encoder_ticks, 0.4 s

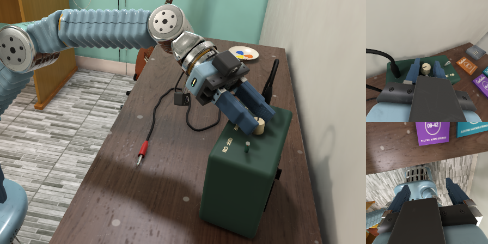R joints -45 14 -28 58 -14 115 12, 425 -203 158, 0 0 -100, 0 -100 0, 94. L joints -22 34 -14 50 30 42 -45, 742 69 175, 75 -55 -35, -59 -81 0, 36. Torso joints 249. Camera 670 -406 494, -8 80 -59, 98 16 8
1535,2207,1725,2711,1890,3353,2182,94,1802,2432,1886,2616,2392,2523,1536,36,249

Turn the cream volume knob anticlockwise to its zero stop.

1535,2206,1725,2711,1890,3353,2183,94,1868,2473,1946,2526,2442,2625,1463,21,250
